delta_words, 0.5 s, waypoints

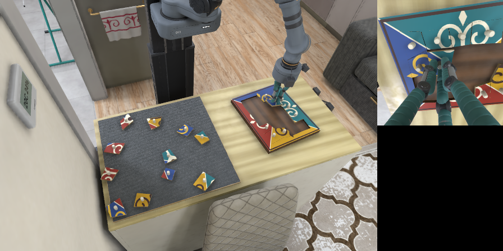R 390 868 787, 0 100 0, 86 0 -51, 10. Base. Camera 921, 0 81 59, 100 0 0

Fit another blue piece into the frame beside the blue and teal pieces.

R left 1 down 4 tipaway 0 close 10
